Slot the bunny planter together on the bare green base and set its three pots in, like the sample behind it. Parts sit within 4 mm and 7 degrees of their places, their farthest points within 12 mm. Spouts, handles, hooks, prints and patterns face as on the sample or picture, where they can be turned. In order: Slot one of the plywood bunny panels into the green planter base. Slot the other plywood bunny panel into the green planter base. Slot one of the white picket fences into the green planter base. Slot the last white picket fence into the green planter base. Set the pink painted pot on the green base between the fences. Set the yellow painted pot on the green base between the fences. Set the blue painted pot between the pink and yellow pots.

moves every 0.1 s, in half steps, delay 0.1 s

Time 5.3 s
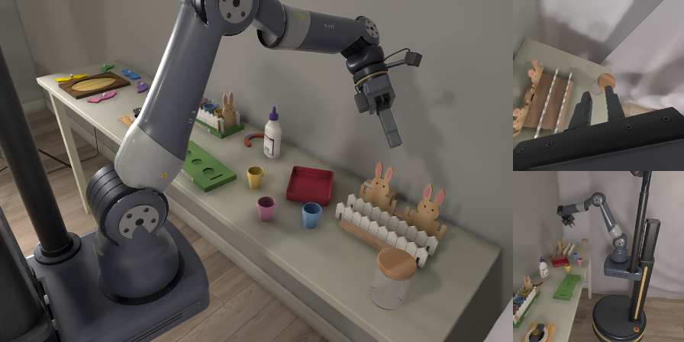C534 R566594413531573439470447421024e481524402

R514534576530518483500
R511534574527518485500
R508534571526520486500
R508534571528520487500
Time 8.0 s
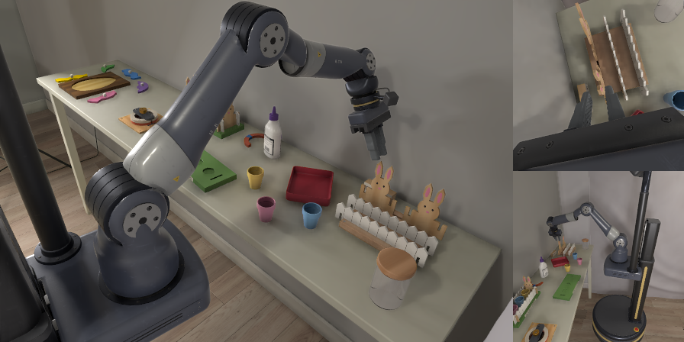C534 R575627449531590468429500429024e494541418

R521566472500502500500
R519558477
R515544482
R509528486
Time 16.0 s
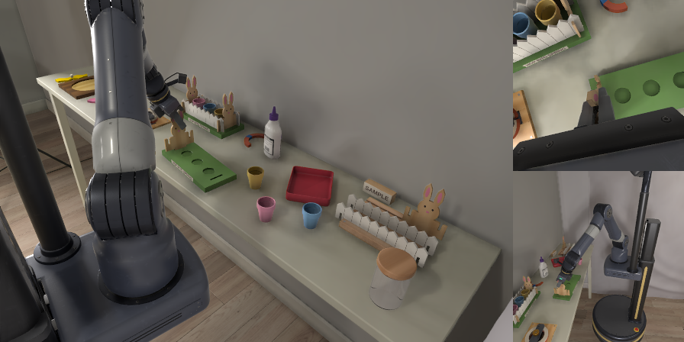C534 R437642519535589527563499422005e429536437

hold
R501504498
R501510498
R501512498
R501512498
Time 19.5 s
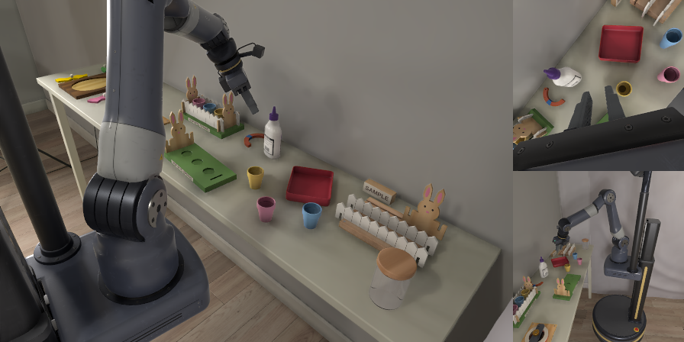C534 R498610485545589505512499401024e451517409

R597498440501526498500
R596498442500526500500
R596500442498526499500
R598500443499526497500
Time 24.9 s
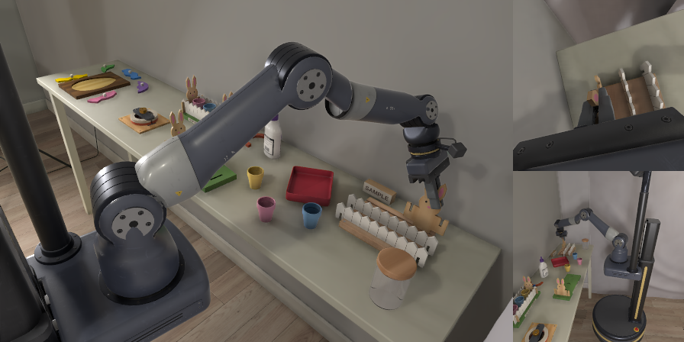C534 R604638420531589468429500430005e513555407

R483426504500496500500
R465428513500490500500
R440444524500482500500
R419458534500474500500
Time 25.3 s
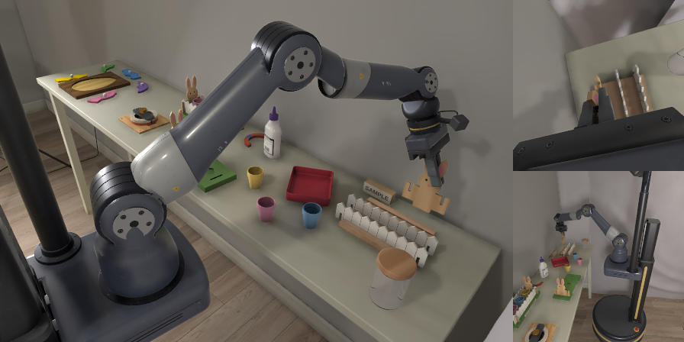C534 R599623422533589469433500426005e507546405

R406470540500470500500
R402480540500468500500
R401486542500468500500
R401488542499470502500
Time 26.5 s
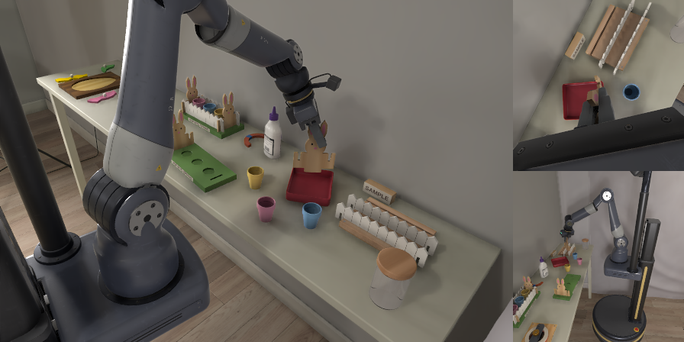C534 R535616451546589498498499400005e463516398

R401504542499468502500
R401506542499468502500
R398508543501468503500
R398508543502468501500
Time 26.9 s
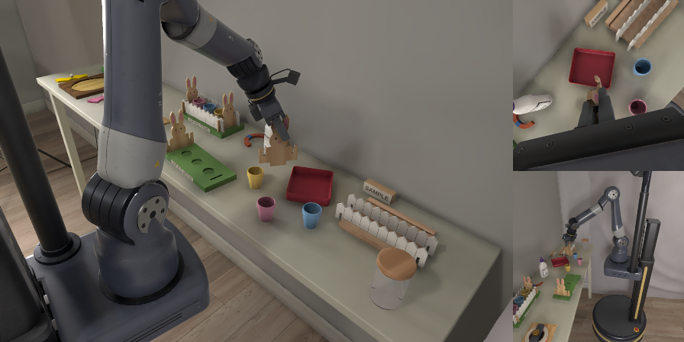C534 R512617460545589510522499402005e454513395

R400510544500468500500
R400514544499468502500
R401518542499470502500
R401522542502470501500
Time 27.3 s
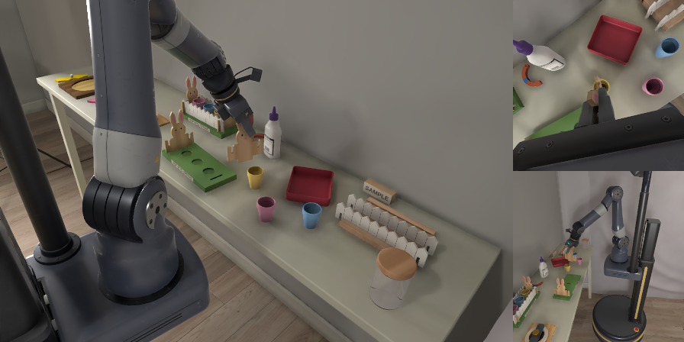C534 R490619469541589520545499411005e448512395

R409530538502472501500
R422536533499476502500
R451538522499484502500
R479534511501492503500
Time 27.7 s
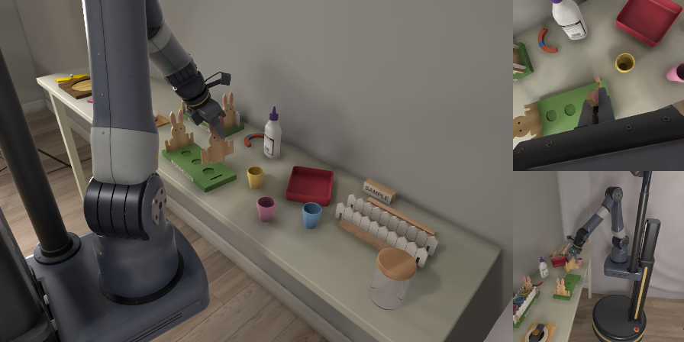C534 R472626477537589527561499421005e444513400

R495520502
hold
hold
hold
hold
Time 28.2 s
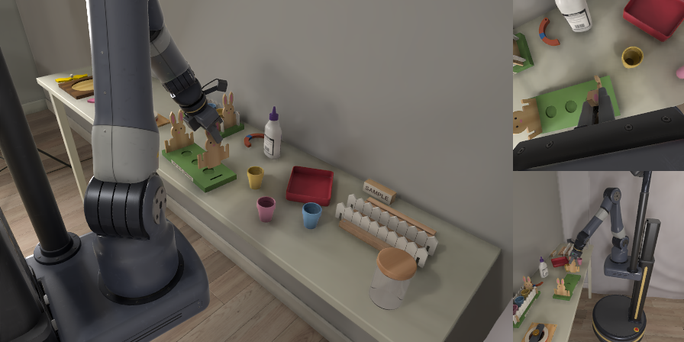C534 R470630478535589528562500422005e444515404

hold
R505498498
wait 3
R501516498
R503534499
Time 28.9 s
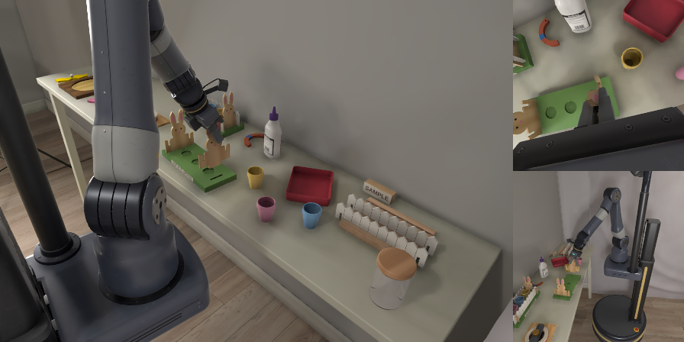C534 R471630478535589528562500422005e444515404

R502540501
R502534501
R501520498
hold
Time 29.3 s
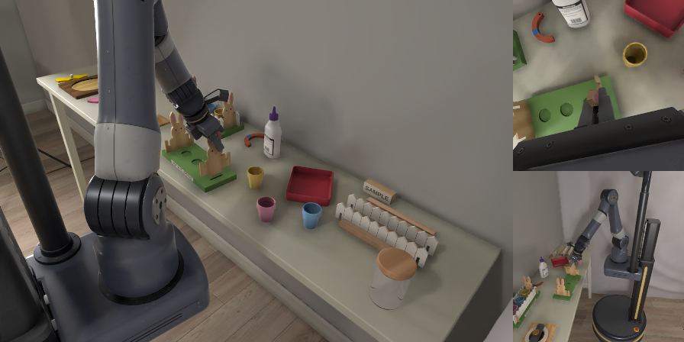C534 R471638478535589528562500422005e445517410

hold
hold
R501500496
R501502496499500497500
R501506498
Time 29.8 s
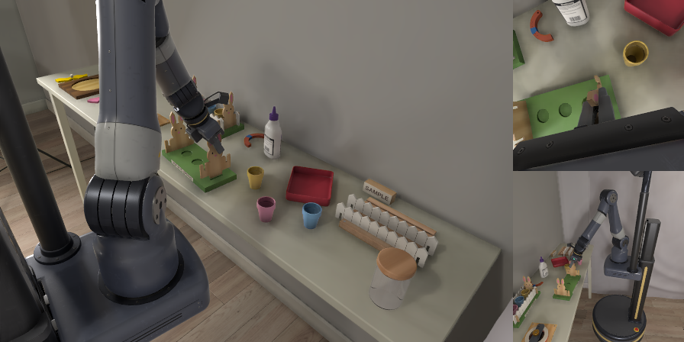C534 R471639478535589528562500422005e445518411

R501510498
R501510498
R501510498
R501508498
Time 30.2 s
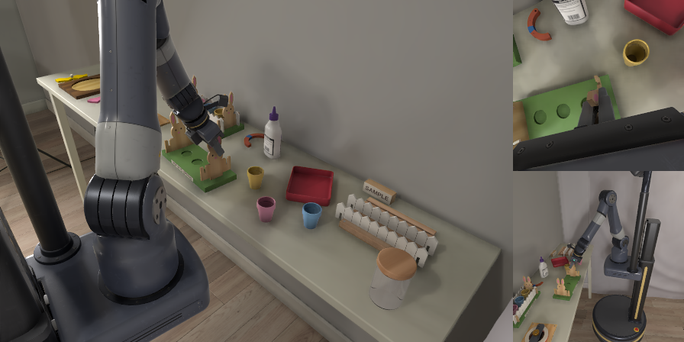C534 R471641478536589528562499422005e445518413

hold
hold
hold
R501504498
R501510498
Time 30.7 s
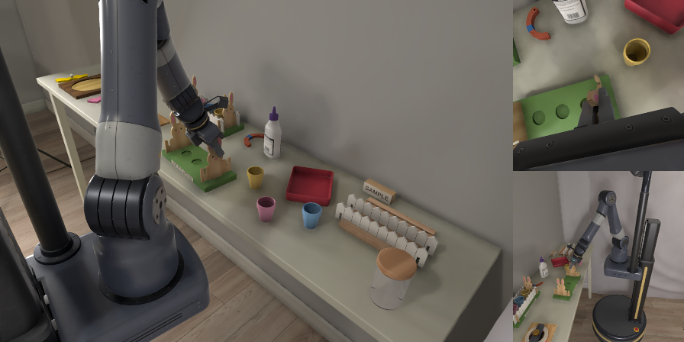C534 R471642478536589528562499422005e445519414

R501512498
R501512498
hold
hold
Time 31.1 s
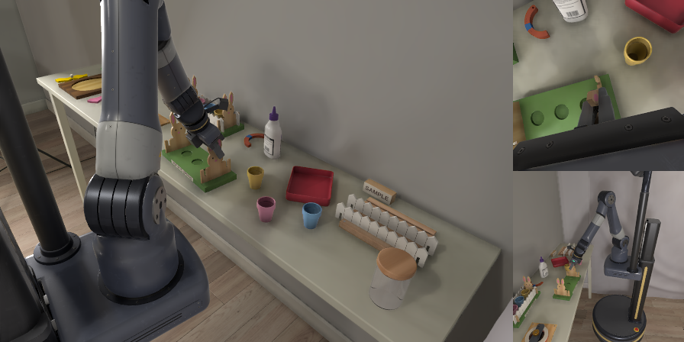C534 R471643478536589528562499422005e445519415

R501506496500500500511
R501500496
hold
R501496498502500501500
hold
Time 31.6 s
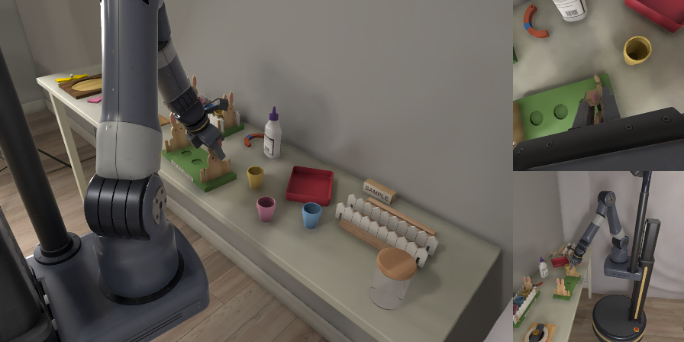C534 R471643478536589527562499422016e445520415

hold
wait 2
R501482498500500500508
R501462498
R501442498
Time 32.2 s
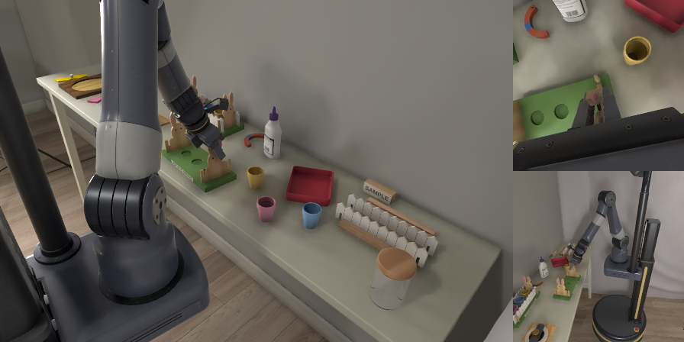C534 R471643478536589528562499422017e445519414

R501430498
R501420496
R507418494500502500500
R525430484500512504500
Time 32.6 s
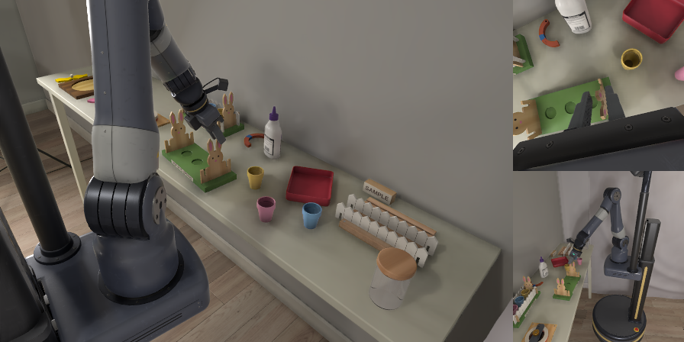C534 R471627478536589528563499422024e444514402

R549448471500522506500
R566472461500528511500
R574490457502532511500
R579500455502536511500
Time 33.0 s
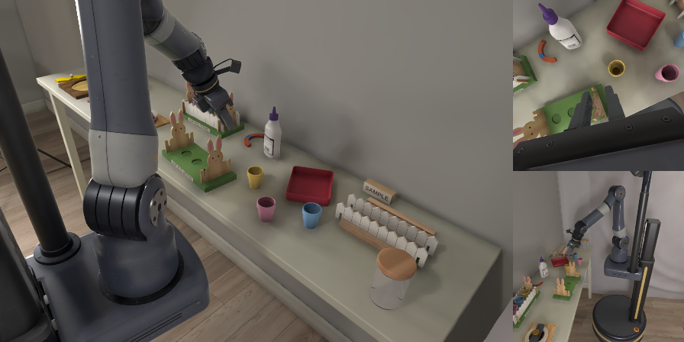C534 R480616473534591523551503414024e445512392

R580504453500536513500
R577508454500534513500
R576510456500536511500
R575510453500536511500
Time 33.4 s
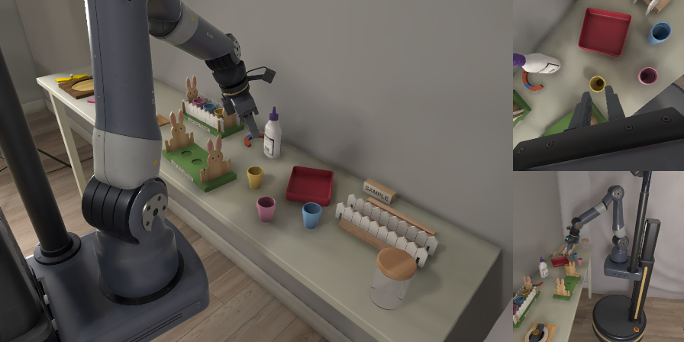C534 R497616463530594515526507404024e449512391

R575512453501534513500
R576514456502534511500
R576518456500536511500
R574518455500534511500
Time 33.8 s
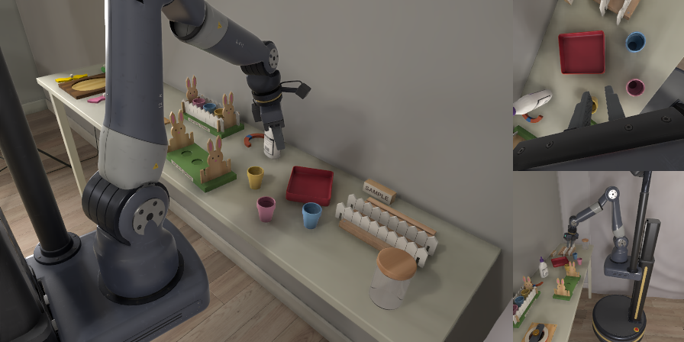C534 R514619453524597509499509400024e456513394

R574520455500534513500
R574520455500534513500
R574522455500536511500
R574524457502536511500
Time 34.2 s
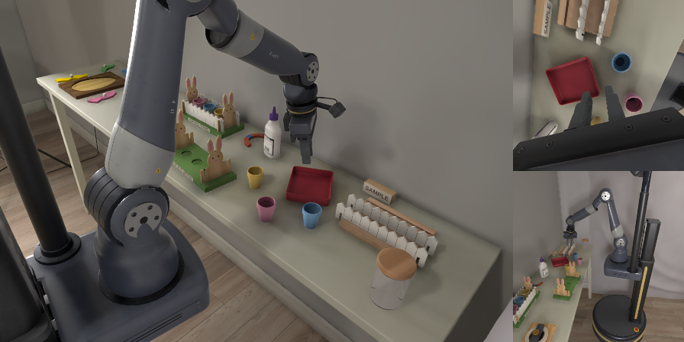C534 R530624444516599503472508404024e468517397

R574528457502534511500
R574532455500534511500
R574534457500534511500
R570540460500532511500
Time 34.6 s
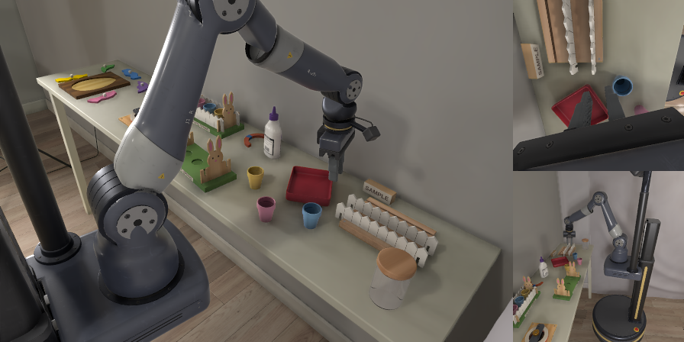C534 R547630435507600501447505416024e482523398

R560544465500530511500
R541540475502520507500
R523532485501510503500
R507516494500504500500
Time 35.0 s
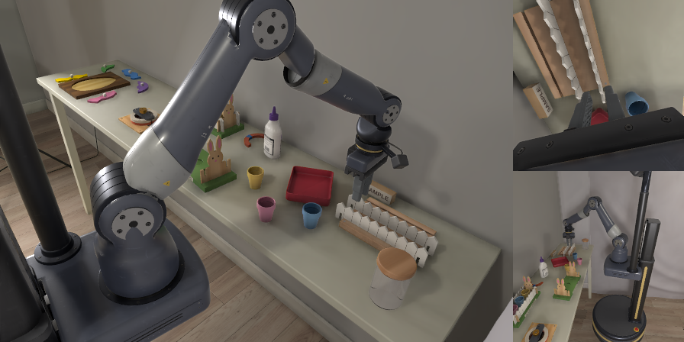C534 R560640428499600501430500429024e496532399

hold
hold
hold
hold
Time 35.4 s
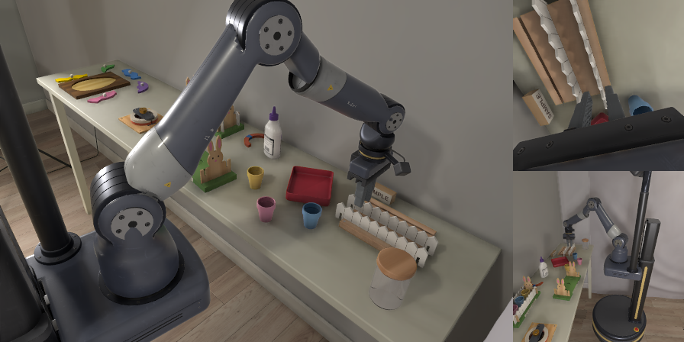C534 R561642427499600501429500430024e498534399

hold
R497498501
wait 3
R509506486
R523514472
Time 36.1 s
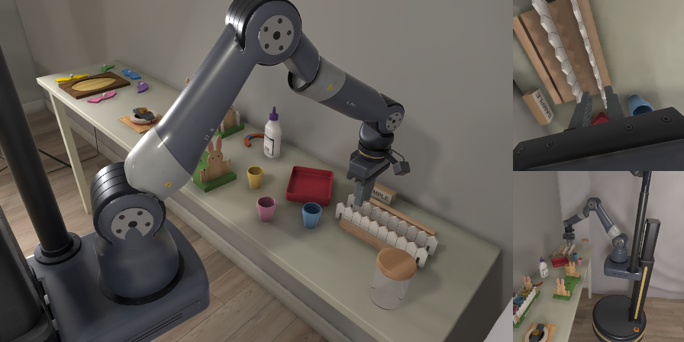C534 R561642427499600501429500430024e497534399

R538528456
R544542450
R534554459
R519556477
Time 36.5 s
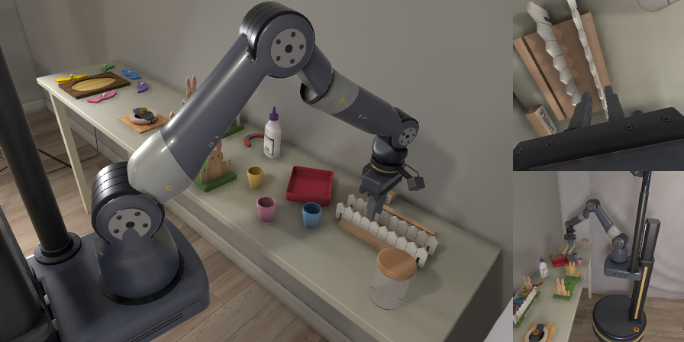C534 R568648419499600501429500430024e504538396

R507546492
R501530498
R498514499
hold
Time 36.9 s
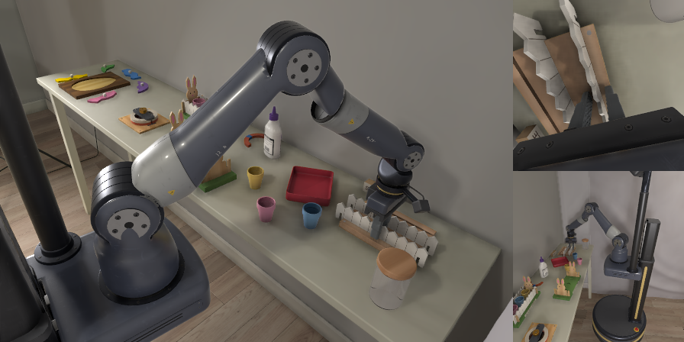C534 R571658416499600501429500430024e509544396

hold
R498498499500502500476
hold
R498500499500500500500
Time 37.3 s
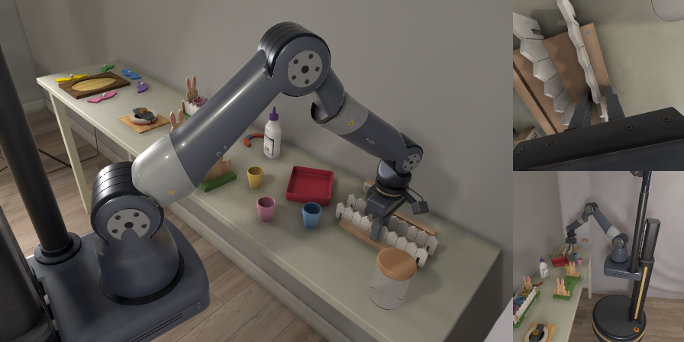C534 R571659416499600501428500430019e509545396

hold
hold
hold
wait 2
R499482497
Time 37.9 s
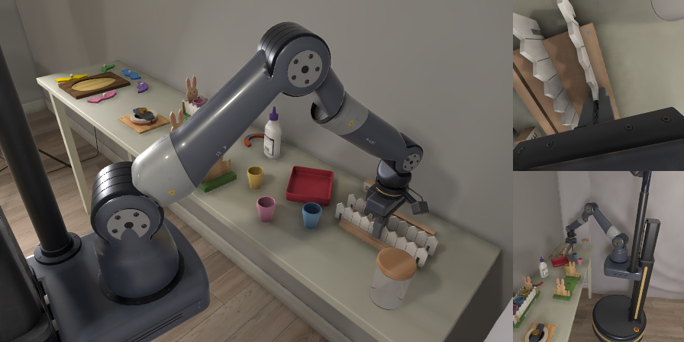C534 R571659417499600501428500430005e509545396

R499464497
R498444499
R496432500
R481428512
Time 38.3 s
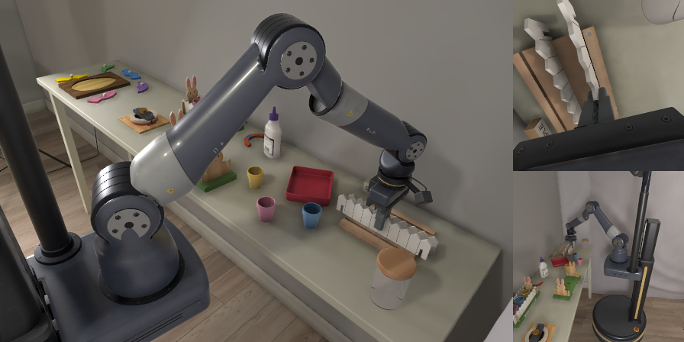C534 R571650417499600501428500430005e507541395

R463432525
R444440541500502500500
R430450551
R421458558500502500500
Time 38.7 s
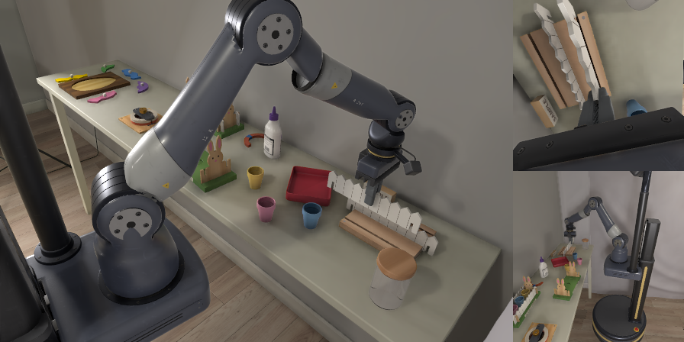C534 R562636423500600501428500431005e497532396

R418462559
R418464559499502502500
R418466559
R417468561502502501500
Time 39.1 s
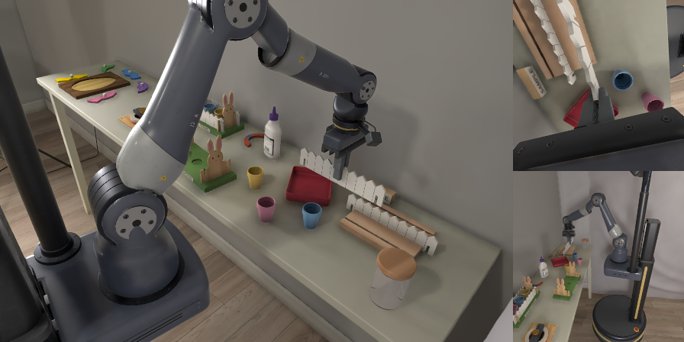C534 R544628437499600500427499432005e484525399

R417472561
R417472561502502501500
R417474561
R417474561499502502500
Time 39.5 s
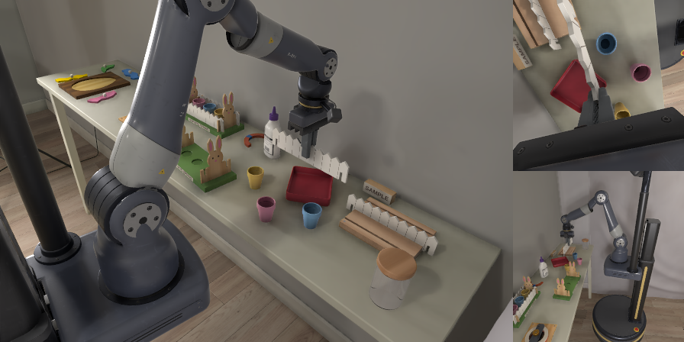C534 R526622450500600500426500433005e473520401

R417476561499504502500
R417476561
R416478560502502501500
R417478561
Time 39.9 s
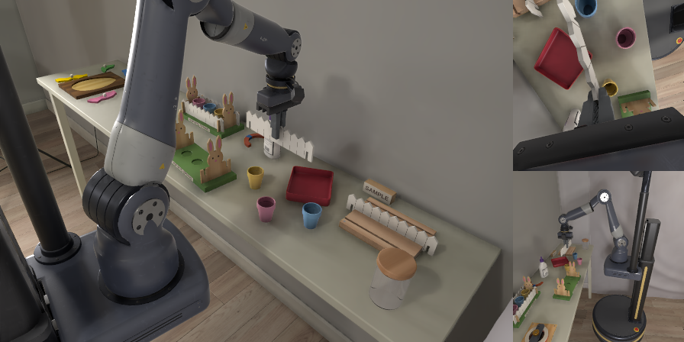C534 R510618462499600499425499434005e464518404

R419480562502502501500
R417482561
R415484562499502502500
R417486563
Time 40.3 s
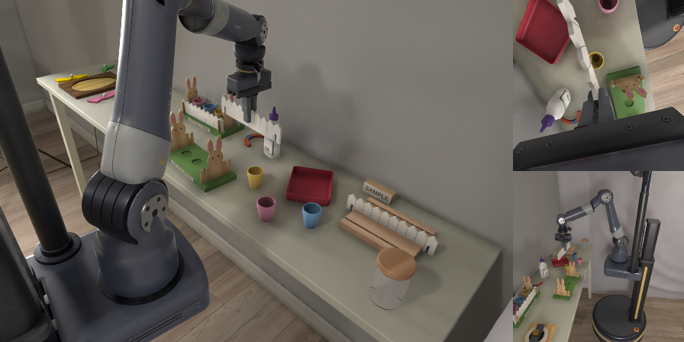C534 R489613478500600500424499435005e457518407

R417488563502502501500
R416490560502502501500
R417494561502502501500
R421506558
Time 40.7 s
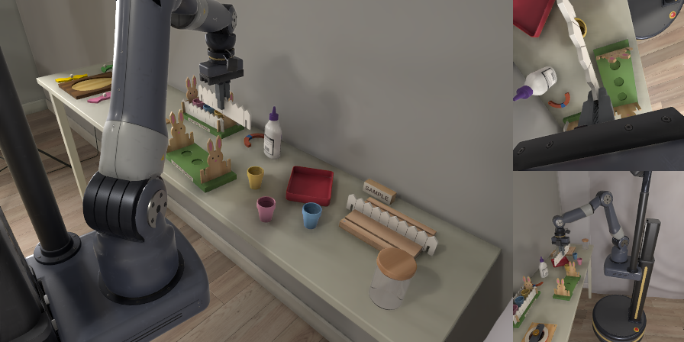C534 R471611492499600499423499437005e452520414

R429522552501502503500
R456552533
R482580513
R497592501
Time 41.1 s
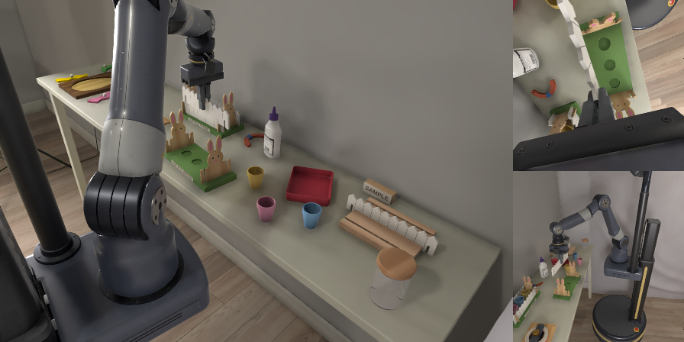C534 R458619502499600499422499437005e448525424

R501588498
R503566499
R501542498
R501520496
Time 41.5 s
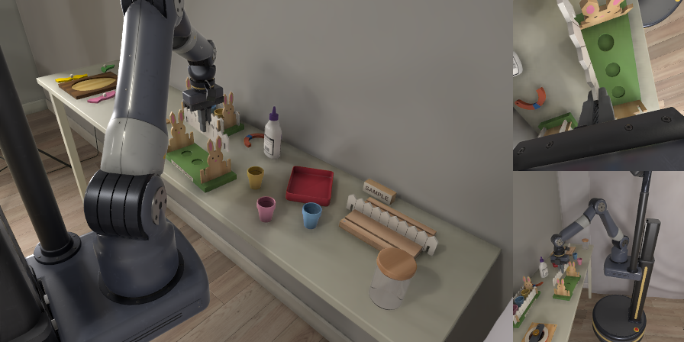C534 R458636502498600499422498438005e449530431

hold
hold
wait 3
R501498496
hold
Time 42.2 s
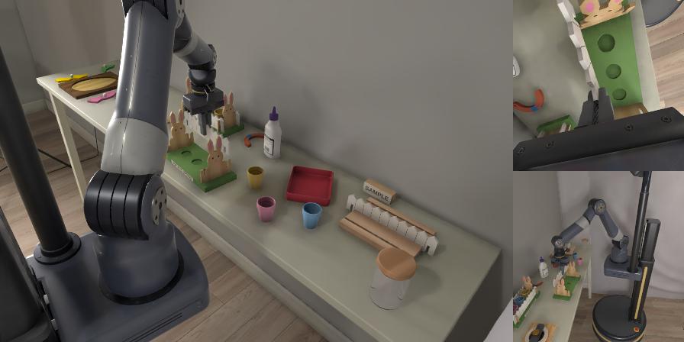C534 R458638502499600500422499438005e449531432

hold
hold
R501506498
R502516501
R502520501
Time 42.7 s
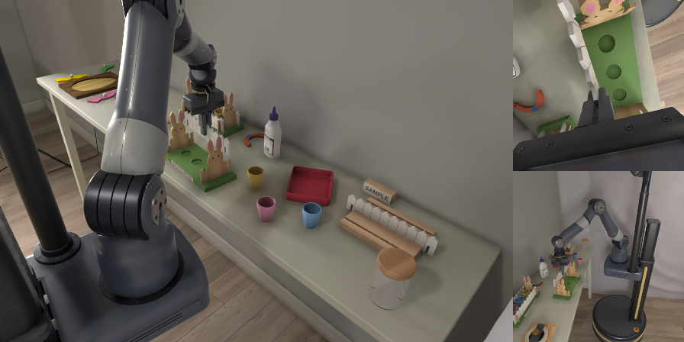C534 R458638501499600500422499438005e449531432

R501520498
R501520498
R501522498
R501522498
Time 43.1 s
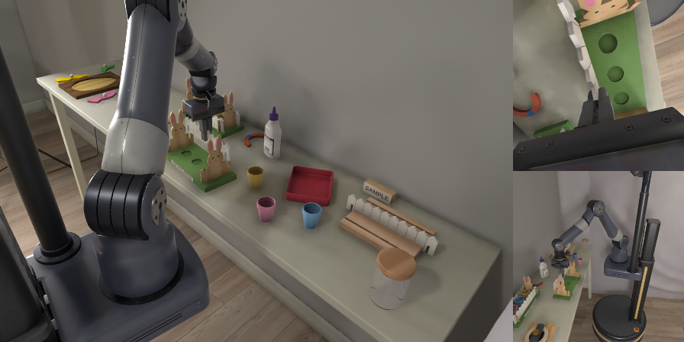C534 R458643502499600500422499438005e450533434

R499520497
R499522497
R499524497
R499522497
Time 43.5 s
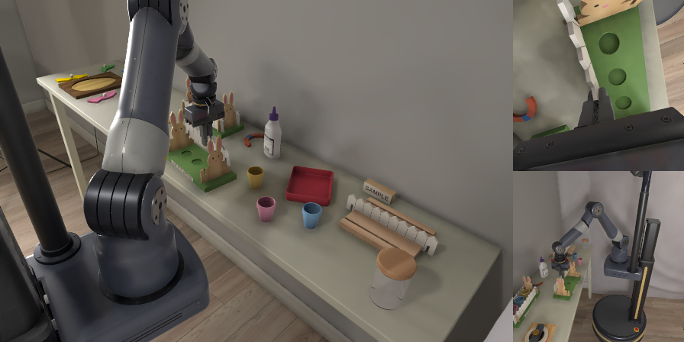C534 R458648502499600499422499438005e450535437

R499522497
R501514496
hold
hold
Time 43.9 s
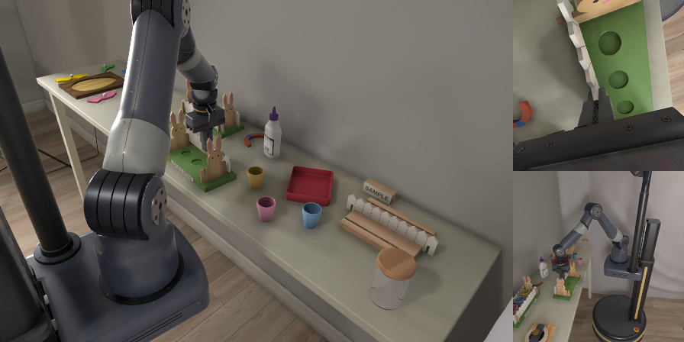C534 R458653502498600500422499438005e450537438

R501508498
R501518498
R501522498
R500520500
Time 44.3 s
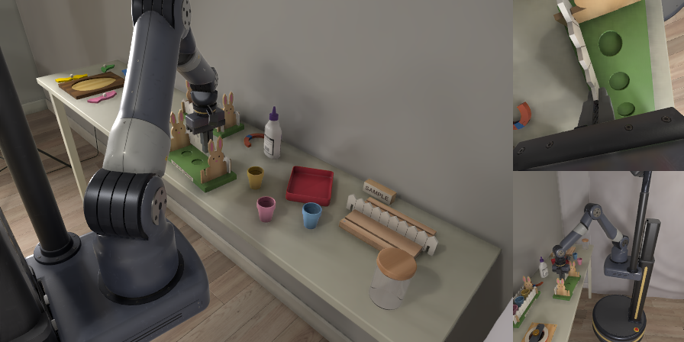C534 R458654502499600499422499438005e450538440

R501512498
hold
hold
R501506498502500501512
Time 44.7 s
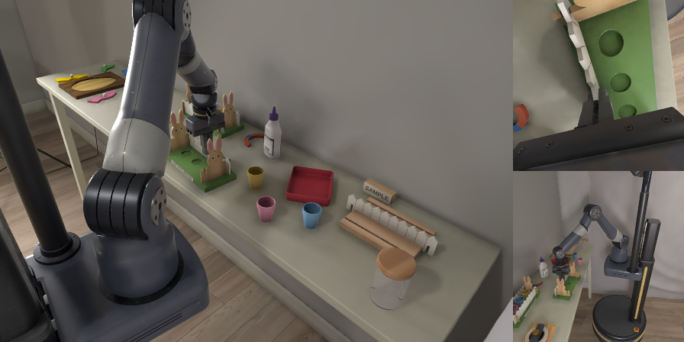C534 R458656502499600499422499438005e450539440

R501500498
R501498498
hold
R501496498500500500500
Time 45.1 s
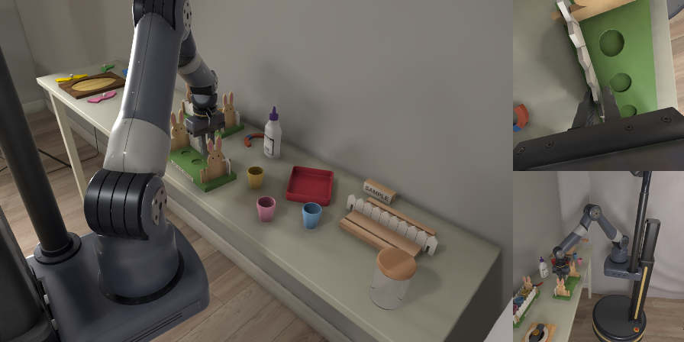C534 R458656502499600500422499438017e450538440

hold
R499498497
hold
hold
